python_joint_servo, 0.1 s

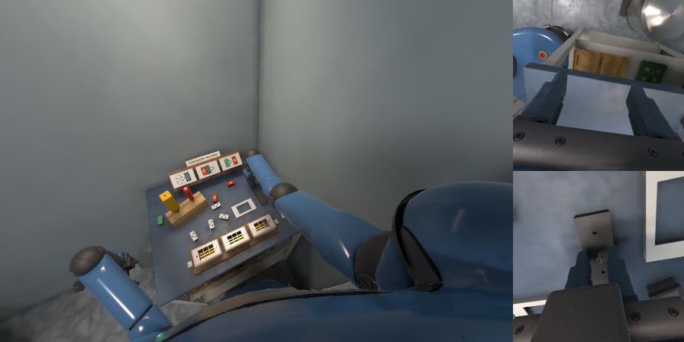R joints -5 44 35 0 -79 -7, 660 -166 36, 0 0 -100, 21 -98 0, 23. L joints 35 -4 117 0 -113 -115, 341 400 94, 0 0 -100, 99 17 0, 72. Torso joints 750. Base. Camera 103 -22 851, 60 -18 -78, -28 -96 0
right.servo_j([-0.087, 0.760, 0.617, -0.002, -1.373, -0.127])
right.gripper.move(0.023)
left.servo_j([0.617, -0.070, 2.034, 0.003, -1.964, -2.015])
left.gripper.move(0.072)
torso.move(0.750)
base.move(0.000, 0.000, 0.000)

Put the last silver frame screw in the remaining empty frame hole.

right.servo_j([-0.086, 0.754, 0.630, -0.002, -1.380, -0.128])
right.gripper.move(0.007)
